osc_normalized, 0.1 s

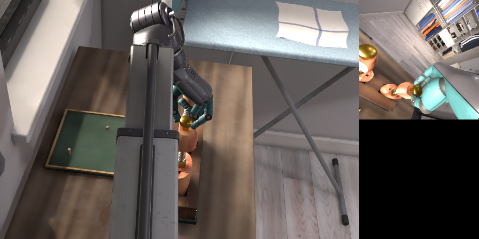R 652 24 274, -21 10 -97, -4 -100 -9, 22, tips 15 29 121, 24 65 123, 6 66 122, -8 29 64, -17 31 56. Base. Camera -167 -30 1053, 72 6 -69, 17 -98 9

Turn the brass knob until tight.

[0.000, 0.000, 0.000, 0.000, 0.000, 0.000, 0.55, -0.007, -0.032, 0.006, 0.005, 0.026, 0.000, 0.000, 0.019, 0.000, 0.001, -0.008, 0.006, 0.000, 0.000, 0.000, 0.000, 0.000, 0.000]
